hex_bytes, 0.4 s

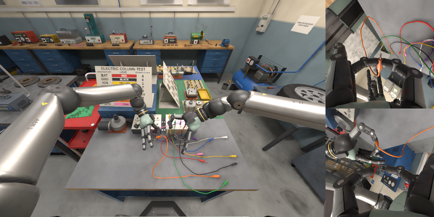R 41 445 297, -80 58 -15, 48 48 -73, 22, tips 0 -21 129, 23 103 129, 0 19 130, -23 102 129. L -36 532 307, 47 57 -67, 46 48 74, 4, tips 0 12 128, 23 -84 143, 0 -10 130, -23 -78 145. Base. Head 0 44. Camera 686, 0 70 72, 100 0 0

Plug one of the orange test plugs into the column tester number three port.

9A38119E180879E793D2C80080080080080080080080080080080080069190D83A895743842FFF800800800800800800800800800800800800800800800800800
